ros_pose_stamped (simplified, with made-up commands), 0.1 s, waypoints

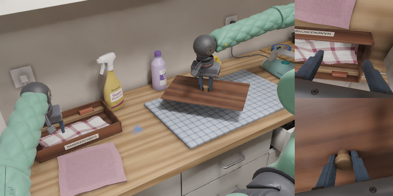R 586 -174 112, 8 -19 -98, 90 43 -1, 29. L 764 465 120, 35 -13 -93, 36 93 0, 76. Base. Camera -119 695 723, 68 -53 -51, -64 -76 -7
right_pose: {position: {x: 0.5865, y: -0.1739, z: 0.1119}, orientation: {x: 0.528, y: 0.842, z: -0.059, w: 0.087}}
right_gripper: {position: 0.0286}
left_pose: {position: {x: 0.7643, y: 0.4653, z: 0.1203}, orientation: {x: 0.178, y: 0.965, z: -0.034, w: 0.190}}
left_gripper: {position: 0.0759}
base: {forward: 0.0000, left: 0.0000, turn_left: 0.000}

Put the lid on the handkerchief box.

right_pose: {position: {x: 0.6154, y: -0.0559, z: 0.1141}, orientation: {x: 0.406, y: 0.908, z: -0.042, w: 0.095}}
right_gripper: {position: 0.0000}
left_pose: {position: {x: 0.6558, y: 0.4951, z: 0.1232}, orientation: {x: 0.225, y: 0.942, z: -0.060, w: 0.241}}
base: {forward: -0.0001, left: 0.0000, turn_left: -0.001}
